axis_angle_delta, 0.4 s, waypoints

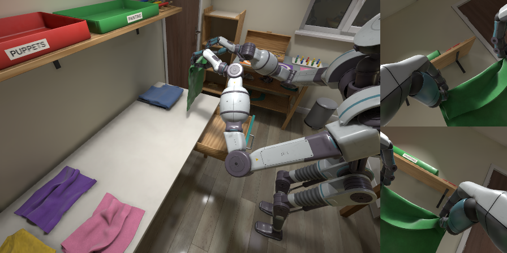R 829 -289 1217, 82 17 -55, 54 9 84, 0, tips 21 51 151, 28 72 155, 5 72 155. L 828 -78 1217, 83 -14 -55, -54 9 -84, 0, tips 22 -53 151, 30 -72 155, 6 -68 153. Base. Camera 459 843 1649, 28 -68 -68, -91 -42 4

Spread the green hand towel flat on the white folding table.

right position: 0.3 4.9 2.5; rotation: 0.17 -0.98 -0.07 4.9; gripper: 0.0; thumb: 0.5 3.0 -1.5; index: 0.1 -2.3 -1.0; middle: 0.1 -1.3 -0.6
left position: 0.3 4.9 2.4; rotation: -0.23 -0.97 0.00 4.5; thumb: 0.4 -2.9 -1.4; index: -0.1 2.4 -1.1; middle: 0.1 0.8 -0.4
base: 0.0 0.0 0.0
